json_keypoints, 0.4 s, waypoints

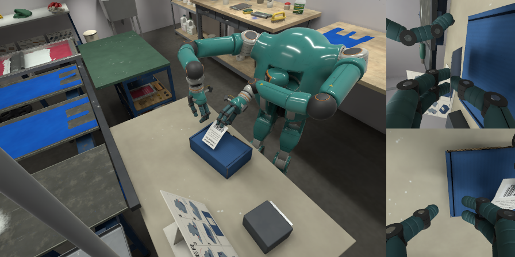R 507 -227 173, 0 1 -100, 22 97 2, 32, tips 0 -26 145, 12 24 146, -12 23 146. L 493 -117 167, 90 -19 -40, -39 8 -92, 0, tips 0 7 144, 12 -6 146, -12 -5 146. Base. Camera 1079 252 817, -53 -49 -69, -61 79 -9
{"right": {"points": [506.2, -228.5, 292.9, 500.8, -252.3, 172.5, 512.5, -201.2, 173.3], "thumb": [0.0, -26.1, 145.3], "index": [11.5, 23.5, 146.4], "middle": [-11.5, 23.3, 146.4]}, "left": {"points": [385.4, -94.1, 215.4, 489.2, -115.8, 158.2, 497.0, -117.4, 176.5], "thumb": [0.0, 6.9, 144.5], "index": [11.5, -6.2, 146.1], "middle": [-11.5, -5.3, 146.5]}, "base": [0.0, 0.0, 0.000]}

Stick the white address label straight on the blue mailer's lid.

{"right": {"points": [506.3, -228.4, 292.6, 500.5, -253.3, 172.2, 512.8, -199.7, 173.1], "thumb": [0.0, -26.7, 145.7], "index": [11.5, 25.5, 147.1], "middle": [-11.5, 25.4, 147.0]}, "left": {"points": [378.1, -90.3, 184.8, 480.3, -113.5, 125.4, 488.5, -115.3, 143.6], "thumb": [0.0, -3.3, 138.8], "index": [11.5, 1.8, 142.5], "middle": [-11.5, 4.6, 142.8]}, "base": [-0.1, 0.0, 0.000]}
